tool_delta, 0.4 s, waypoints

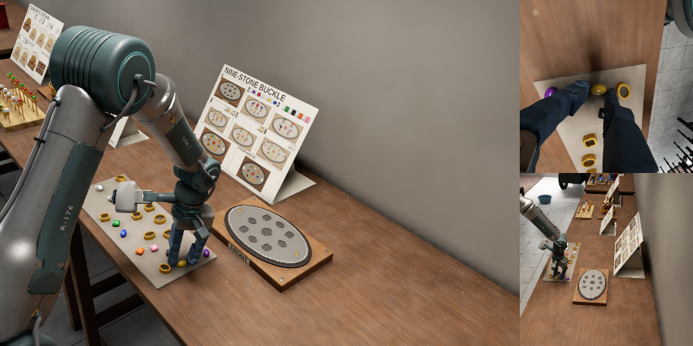R -144 764 799, -20 98 -7, -93 -21 -31, 29. Base. Camera 785, 4 54 84, 100 -7 0

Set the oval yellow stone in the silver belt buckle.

R500500504500500500487 B500500500
